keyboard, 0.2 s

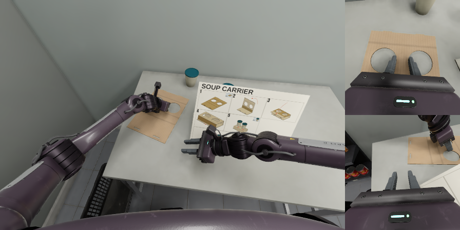R 55 580 272, -78 57 26, 32 0 95, 30. L -44 654 561, 30 73 62, 90 0 -43, 33. Base. Camera 1510, 0 80 59, 100 0 0

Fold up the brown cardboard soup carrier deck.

L> x2
